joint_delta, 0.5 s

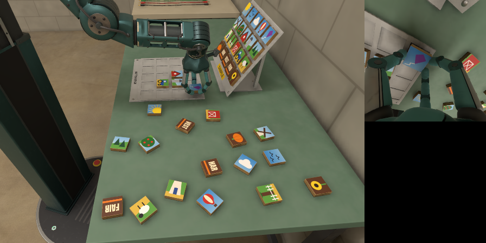R joints -24 25 59 38 -81 87, 467 239 857, 7 -2 -100, 35 -94 4, 41, tips 0 -52 154, 15 9 151, -15 9 151. Torso joints 811. Base. Camera 603 -464 1378, -19 70 -69, 96 27 1

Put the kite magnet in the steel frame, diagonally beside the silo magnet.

R500507463505520483485t500506500i499500500m501500500 B500500500
